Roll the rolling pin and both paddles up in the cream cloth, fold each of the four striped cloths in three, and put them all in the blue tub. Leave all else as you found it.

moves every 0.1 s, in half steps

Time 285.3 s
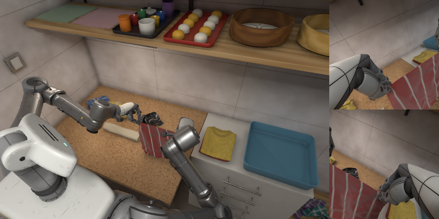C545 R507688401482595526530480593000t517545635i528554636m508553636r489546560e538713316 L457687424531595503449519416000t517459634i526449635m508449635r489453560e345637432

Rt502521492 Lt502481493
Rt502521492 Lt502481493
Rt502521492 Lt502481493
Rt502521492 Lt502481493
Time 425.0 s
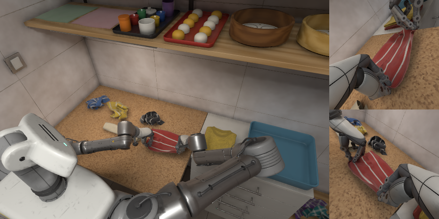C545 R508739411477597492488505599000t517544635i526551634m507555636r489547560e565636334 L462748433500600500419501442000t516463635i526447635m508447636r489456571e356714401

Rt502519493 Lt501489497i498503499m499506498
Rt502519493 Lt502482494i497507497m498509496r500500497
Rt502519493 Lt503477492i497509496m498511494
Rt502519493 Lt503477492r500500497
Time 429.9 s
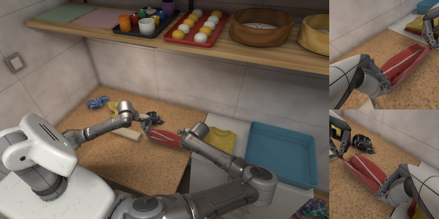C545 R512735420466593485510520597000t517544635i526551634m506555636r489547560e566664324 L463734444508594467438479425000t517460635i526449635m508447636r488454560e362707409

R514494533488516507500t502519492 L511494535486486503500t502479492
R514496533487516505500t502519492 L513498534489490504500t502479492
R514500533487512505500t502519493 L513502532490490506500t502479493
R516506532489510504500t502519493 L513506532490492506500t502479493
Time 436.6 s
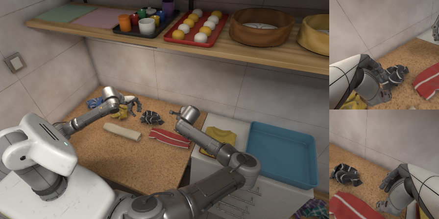C545 R506718449465593512530499595030t515527634i525574635m507574635r489543571e558667339 L444716469518598488449499414030t515472634i525426635m507427635r489457571e348698413

R424504529510512522500 L435490507506500494500
R426506528508514523500e457554526 L437490506506500494500
R427506530510514522500e455554526 L437490506504500495500
R427506530510514522500 L437490506503500494500
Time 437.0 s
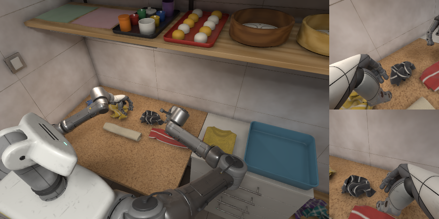C545 R490719456453585521539499592030t515527634i525574635m507574635r489543571e549678344 L431714471522597492450505414030t515472634i525426635m507427635r489457571e336697409

R432504527510512522500 L441490506504500495500
R439502523508510518500 L447490505504500495500
R453504518508510514500 L458492503504500495500
R464502514506508510500 L470494501
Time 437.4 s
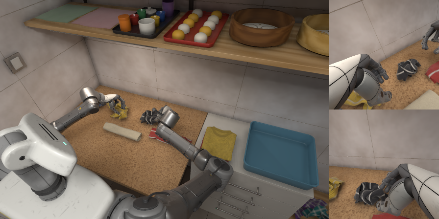C545 R477719462444577530546499589030t515527634i525574635m507574635r489543571e540689347 L420712473526596495450509414030t515472634i525426635m507427635r489457571e326696404

R481502506504504507500 L484496500502500499500
hold
hold
hold
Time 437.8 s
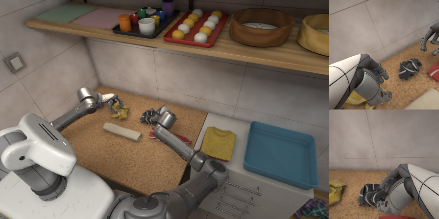C545 R475720463442575532548499588030t515527634i525574635m507574635r489543571e537692348 L418712473527596496450510414030t515472634i525426635m507427635r489457571e324696403

hold
hold
L502498496
hold
hold
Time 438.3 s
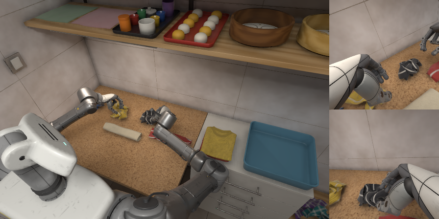C545 R474720463442575532548499588030t515527634i525574635m507574635r489543571e537692348 L418712473527596496450510414030t515472634i525426635m507427635r489457571e324696403

hold
R497500499498508504500t501503500i500496500m500496500 L494496497
R494502501498514508500i500498500m500498500 L486494496499500498500
R489506504497522511500t501509498i500496499m499496498r500500498e471524505 L477492497497500495500
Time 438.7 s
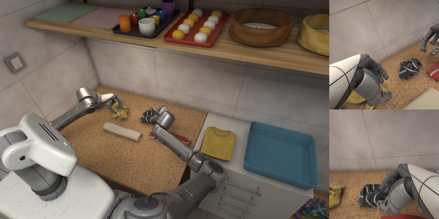C545 R474720464442574534552502586026t515530634i525571636m507572635r489543571e535693348 L416712473527596496450510414030t515472634i525426635m507427635r489457571e323696402

R487510505496526514500t500501500i500498500m500498500r500501500 L472492495497502495500
R483512510495530516500t500502500i500498500m500498500 L468490495497502495500
R483514510495534519500t500506498i499496499m500496499r500500498 L467488494497500495500
R481514511494534517500t500498500i501500500m500501500r500499500 L467488494496500493500
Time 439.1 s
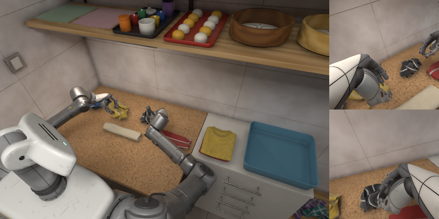C545 R470723467442568545570513570016t516536633i525567635m507568634r489544570e526701349 L409710472532595493450510414030t515472634i525426635m507427635r489457571e317694399

R481512511495532516500t499497501i500501501m500501501 L469490494
R481512511495530516500m500502501r500500502 L470492496497502495500
R481514511494528515500t500499501i500501500e451516514 L473490497497502495500
R482512513495524512500 L475490496497500495500
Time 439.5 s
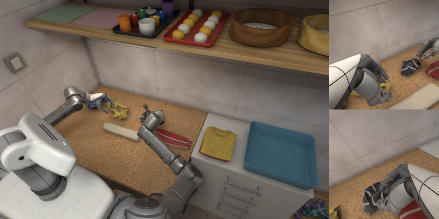C545 R466726470445563554580524554022t515531634i526569636m507570635r489543571e515706351 L403708472535593490449510414030t515472634i525426635m507427635r489457571e312692396

R482512513497522511500 L478492494498500497500
R482512513497520511500 L481492495498500497500
R482512513498518508500 L482494496
R482512513499516507500 L485494497499500498500
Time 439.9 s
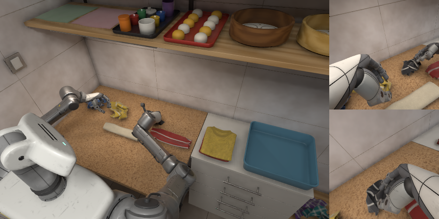C545 R462728473448561560585531542022t515532634i526570635m507570635r489543572e506708354 L399707471537592489450511414030t515472634i525426635m507427635r489457571e309690394

R482512513498512505500 L489496497497500499500
R482512513498508505500 L494496497499500498500
R485510513499506503500 L496496498
R483510514
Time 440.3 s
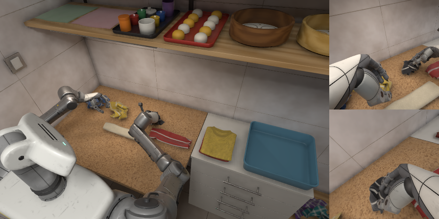C545 R459731477450560562586534537022t515532634i526570635m507570635r489543572e499708356 L398707471538592489450511414030t515472634i525426635m507427635r489457571e307690393

R483510514
R483512514e482486517
R486512515
R486512515
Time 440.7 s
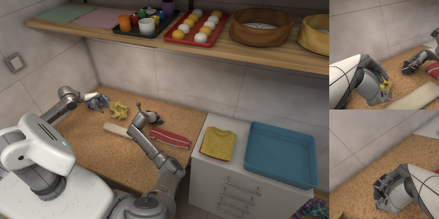C545 R455734481450560562587534537022t515532634i526570635m507570635r489543572e495706359 L398707471538592489450510414030t515472634i525426635m507427635r489457571e307690393

R485510513
R485510513
R486508512e486482520
R490508510e495478519
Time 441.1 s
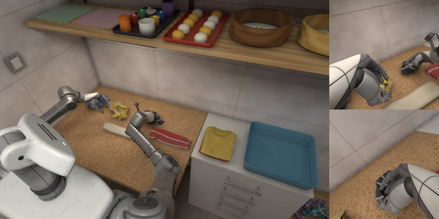C545 R452737484450560562586534537022t515532634i526570635m507570635r489543572e491704362 L398707471538592489450510414030t515472634i525426635m507427635r489457571e307690393

R497504506e500480516
R498502501
hold
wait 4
R503496498
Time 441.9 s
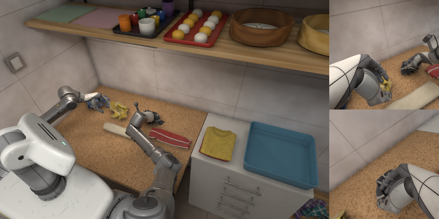C545 R451738485450560563587534537022t515532634i526570635m507570635r489543572e492702363 L398707471538592489450510414030t515472634i525426635m507427635r489457571e307690393

hold
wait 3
Rt501504500i500497500m500497500
Rt501505500i500495500m500495500
Rt501505500i500495500
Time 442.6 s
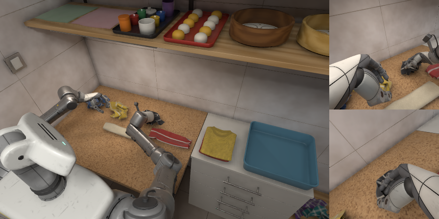C545 R451738485450560563587534537019t516534634i526568635m507568635r489543572e492702364 L398707471538592489450510414030t515472634i525426635m507427635r489457571e307690393

R502498496t501505500i500495500m500495500
Rt501504500i500495500m500495500
Rt501504500i500495500m500495500
Rt501504500i500495500m500495500
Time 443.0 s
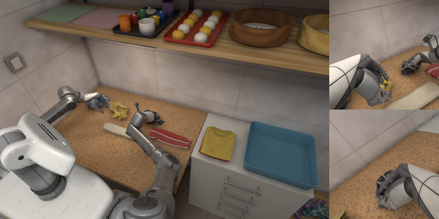C545 R452738485450560563587534537006t517539634i526562636m507562635r489543572e492702363 L398707471538592489450510414030t515472634i525426635m507427635r489457571e307690393

Rt501504500i500494500m500495500
Rt501504500i500494500m500495500
Rt501504500i500494499m500495500
Rt501506500i499494499m500494500
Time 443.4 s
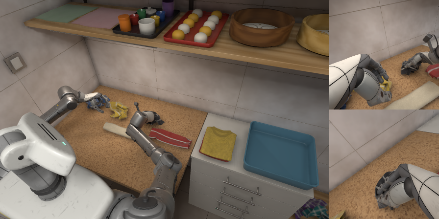C545 R452738485450560563587534537000t517542635i527556636m507556636r489543572e492702363 L398707471538592489450510414030t515472634i525426635m507427635r489457571e307690393

Rt501508499
Rt501508498m499496498
Rt502516495i497492497m499492496r500500497
Rt503523492i496489496m499489494
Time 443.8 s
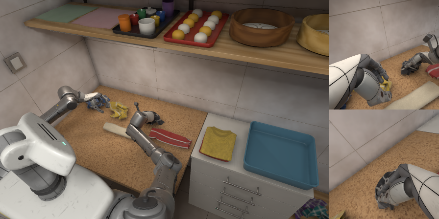C545 R452738485450560563587534537000t517543636i526553635m507553636r489544570e492702363 L398707471538592489450510414030t515472634i525426635m507427635r489457571e307690393

Rt503523491r500500497
Rt503523492i497490496r500500497
R502498499t503522492r500500497
Rt503522492r500500497
Rt503523492r500501497
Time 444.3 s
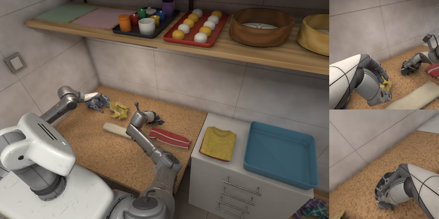C545 R452738485450560562587534537000t517543636i526551635m508552636r489544565e492702364 L398707471538592489450510414030t515472634i525426635m507427635r489457571e307690393

R502498496t503523492r500501497
R503498498t503523492r500501497
Rt503523491r500501497
Rt503523491
Rt503523491r500501499
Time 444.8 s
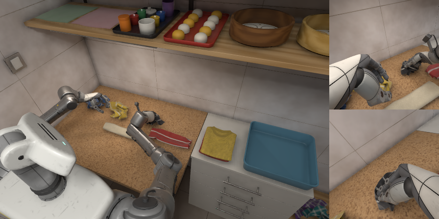C545 R452738485450560562587534537000t517544636i526552635m508552636r489546561e492702364 L398707471538592489450510414030t515472634i525426635m507427635r489457571e307690393

Rt503523491r500501499
R502498496t503523491
Rt503523492m497490495
Rt503523492
Rt503522491
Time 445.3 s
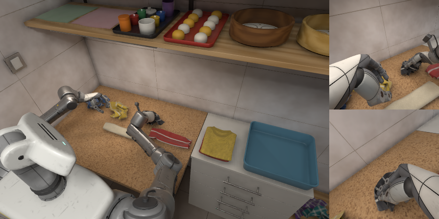C545 R452738485450560562587534537000t518546635i526553635m505548634r489546560e492702363 L398707471538592489450510414030t515472634i525426635m507427635r489457571e307690393

Rt502521492
Rt502519492
Rt502518493
Rt502518493
R501496497t502518493 L500498496t500503500i500498500m500497500
R501490497t502518493 L496498493
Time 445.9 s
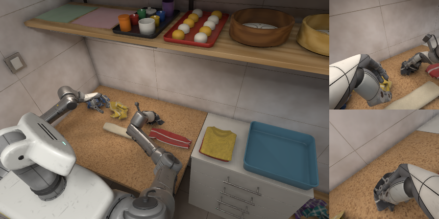C545 R452738485450560562587534537000t518548635i527554636m505546633r489546560e492702363 L397707471538592489450510414032t515473634i525425635m507425635r489457571e307690393

R502482496t502518493 L493496492499498498500
R502474496t502518493 L490496490
R503466494t502518493 L489498488497498499500
R503460494t502518493 L489498488496496498500
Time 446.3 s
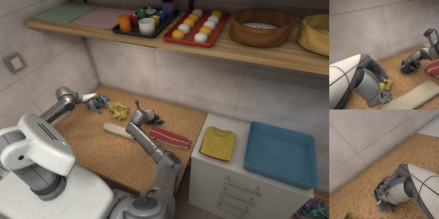C545 R453732485450560563587534537000t518548635i527554636m505546633r489546560e493701364 L395707469539591488451510413035t514475634i525424635m507424635r489457571e305689391

R505456493t502518493 L489498488498496497500
R507454492t502518493e517484509 L490498487498496497500
R507452492t502518493 L491498489498498497500
R507450492503498501500t502518493 L495496491497498495500
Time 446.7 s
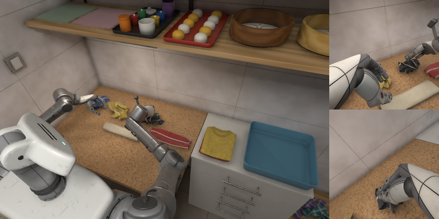C545 R454724484450560563587534537000t518548635i527553636m505546633r489546560e497699365 L393707468542590488453510412035t514475634i525424635m507424635r489457571e303690388

R508446491506494499500t502518493 L497498490497498495500
R512442489513490495500t500498500i499501500m501508502r500499503 L500500491497498495500
R514438488520486491500r500498506e542494492 L501498490497498495500
R515438487525480488500r500498508e550496488 L502498492498498492500
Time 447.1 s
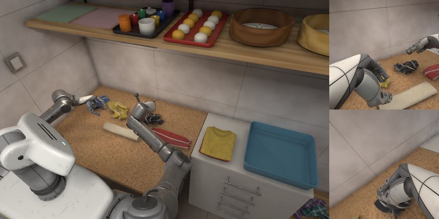C545 R456711482448556565585525547000t518545635i526554636m506551634r489545564e503698363 L393707466546588486455509411035t514475634i525424635m507424635r489457571e303691386

R515436487528476489500i500501500m501505502r500499507e553496484 L502498492498498492500
R514436485531476489500e552496482 L502498492496498493500
R514434485529476490500r500500502 L504498491495498491500
R514436485525478491500 L504498491495498491500
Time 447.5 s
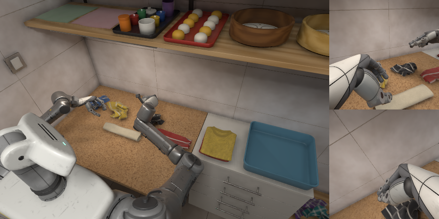C545 R458698479441547565577507564000t517544635i526553635m507555635r489544570e515697360 L394707465552584484457510410035t514475634i525424635m507424635r489457571e303693384

R513434486522482494500r500499501 L504498491495498491500
R511432487515486498500i501503500e535480496 L505498488495498491500
R511432487511490503500t500502499r500500501e532474500 L506500485497498490500
R509430488510492506500t500501499e526476501 L507500484497496490500
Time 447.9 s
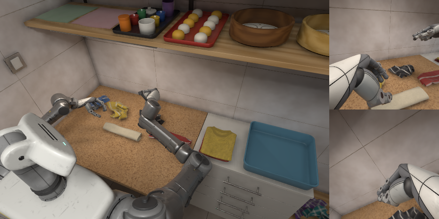C545 R460684477435541564571500571000t517544635i526553635m507555635r489543571e522693358 L395707463557580483459509409035t514475634i525424635m507424635r489457571e303695382

R506430487512492509500e521482500 L511498482495496491500
R506428487511492512500t501503499m500499500 L513498479495494491500
R507430484510494513500i500502500m500499499r500500499 L515500478494494490500
R506434483510494513500t501504499 L517500477494494490500
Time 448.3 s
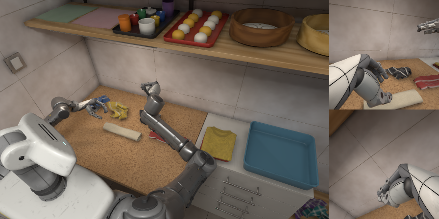C545 R461669475430531564567500574000t517543635i526553635m507554635r489544571e526690358 L398707459564575482464508407035t514475634i525424635m507424635r489457571e303699379

R505440481509494511500i501503500r500500498e514488497 L517500477493496488500
R507450480507496508500e517484497 L517500477495496487500
R510456473505496504500m500499500r500500498 L519498477495494487500
R515464462501496502500t501503499r500500499 L521496477493494488500
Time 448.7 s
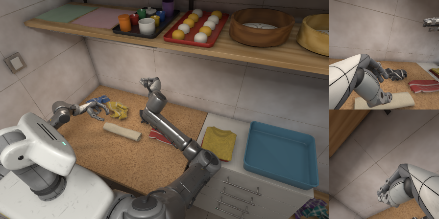C545 R463659470426525563565500576000t517544635i526553635m507554635r489544569e530687357 L402707455571568482468508406035t514475634i525424635m507424635r489457571e305703374

R519468448496494498500 L522494478493494488500
R525472431494496494500 L524494477492492486500
R528472420493496492500 L526492476492492486500
R531476416491496489500e567460460 L527490475492492486500
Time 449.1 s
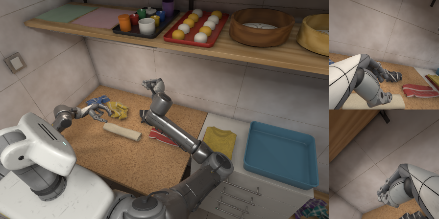C545 R468654456426530560563500578000t517543635i526553635m507554635r489544569e540683351 L407705451578560482474505404035t514475634i525424635m507424635r489457571e309709370

R529480421490496487500t501503499e565452461 L528492477492494486500
R528488431490496487500e557454463 L529496481493496488500
R527494443492494486500 L528498484495496491500
R525496451493494483500i501503500 L528498484496496493500
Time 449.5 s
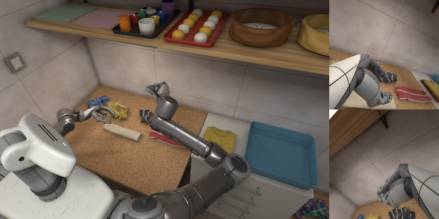C545 R473652443427541555560499580000t517543635i526553635m507554635r489544569e552675343 L413705447583553482478502403035t514475634i525424635m507424635r489457571e313715368

R523494455495494480500i501503500 L526498485498498492500
R519496457497494474500i501504500 L526498485498498492500
R518496460498494471500t501502499 L523498484499498494500
R518496462499496470500i501504500 L524498486500498496500
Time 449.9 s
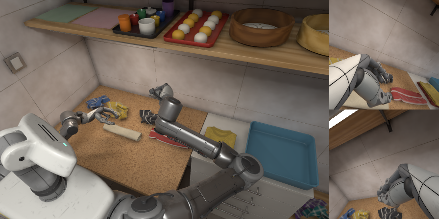C545 R477652435433553552557491582000t517543634i526553635m507554635r489544569e559666337 L417704445585549483479502402035t514475634i525424635m507424635r489457571e318719366

R517496465501496469500i501503500 L524500486502498495500
R516498468500494468500t501504498i501503500r500500499 L524500486501498493500
R516498468499494466500i501503500e521448481 L524500486499498494500
R517496470501494465500i501503500m500499499r500501498 L526498485500498496500
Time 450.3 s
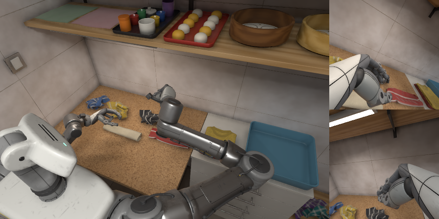C545 R482653428447568550550477584000t517543634i526553635m507554635r489544568e563657333 L423704442588545484481502402035t514475634i525424635m507424635r489457571e323723363

R518498471501494465500i501503500 L526498485500498496500
R519500473499496466500i501503500r500501498 L528500484499498494500
R519498477498496469500i501503500r500500499 L528500484499500494500
R520500479497496470500i501503500 L530498483499500494500
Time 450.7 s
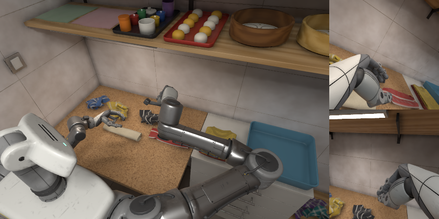C545 R487653423463579549540466585000t517543634i526553635m507553634r489545566e566649330 L429704439590541484481503402035t514475634i525424635m507424635r489457571e329727361

R519500480497498470500i501503500 L532498484498498492500
R521502481497498470500i501503500 L534498483496498493500
R521504481497498470500i501503500 L535498480496498493500
R522506483498498471500i501503500 L537496479498498492500
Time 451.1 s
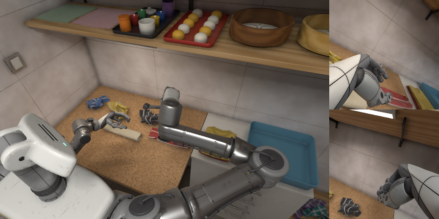C545 R492655420480586547531461586000t517543634i526553635m507553634r489545566e568642328 L436704436592536485483501401035t514475634i525424635m507424635r489457571e336731359

R519506485498498471500i501504500e503474494 L537496479498498492500
R519508485498500471500i501504500e502476496 L536496482498500492500
R515506487498500476500i501504500 L532496484496500493500
R510506490496500481500i501503500 L524498486497500495500
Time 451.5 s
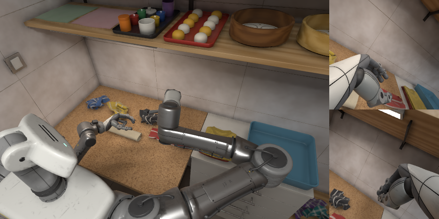C545 R497657417496589545523457587000t517543634i526553635m507553634r489545566e568638326 L444703433594531484484500401035t514475634i525424635m507424635r489457571e345734356

R508502493498500488500i501503500 L517498490498500497500
R504500495t501503499i501503500 L508498493
R501500497501500497500i501504500
Ri501504500
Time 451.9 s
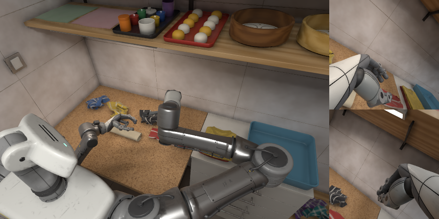C545 R498657417500589545521456587000t517543634i526553635m507553634r489545566e568637326 L446703432594530484484499401035t514475634i525424635m507424635r489457571e347735355

Ri501504500
Ri501504500
Ri501503500
R496498498i501503500 L497500499
R495498498i501504500
Ri501504500
Ri501504500
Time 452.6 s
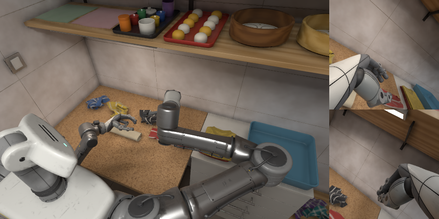C545 R497657417500589545521456587000t517543634i526553635m507553634r489545566e568637327 L445703432594530484484499401035t514475634i525424635m507424635r489457571e347735355

Ri501504500
Ri501503500
Ri501503500 B494500500
Ri501503500 B480500500
Ri501504500 B464500499
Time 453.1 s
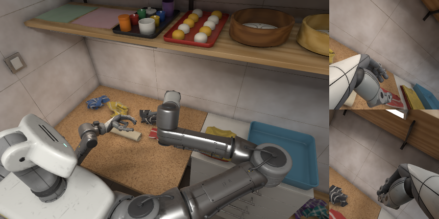C545 R497658415500590544521457588000t517543634i526553635m507553634r489545566e567637324 L445704430594530484483499401035t514475634i525424635m507424635r489457571e346735352

Ri501504500 B452500499
Ri501504500 B448501499
R498498497i501504500 B453501500
Ri501504500 B465500500
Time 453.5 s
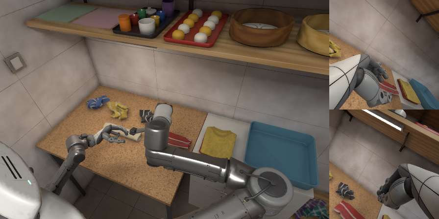C545 R487656394500589545521456587000t517543634i526553635m507553634r489545566e558637306 L435702409594530484483500401035t514475634i525424635m507424635r489457571e337735334

Ri501503500 B482500500
Ri501503500
Ri501503500
Ri501504500
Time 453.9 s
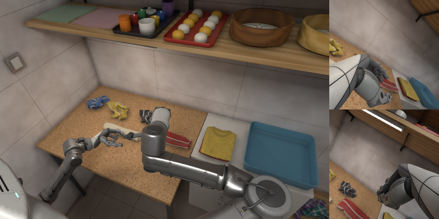C545 R486658392500590544521457587000t517543634i526553635m507553634r489545566e556637302 L434704408594530484483499401035t514475634i525424635m507424635r489457571e336735330

Ri501504500
Ri501504500
Ri501504500
Ri501504500
